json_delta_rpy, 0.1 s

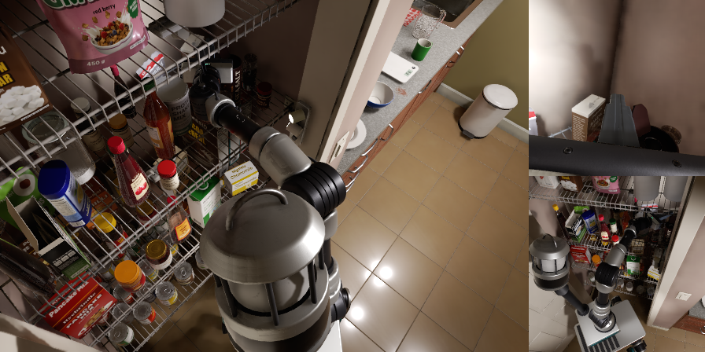R 680 312 593, 98 6 -16, 6 -100 0, 0. Camera -187 204 1248, 54 -7 -84, 0 -100 8

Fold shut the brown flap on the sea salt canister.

{"arm": {"position": {"x": -1.3, "y": -1.8, "z": 1.1}}}
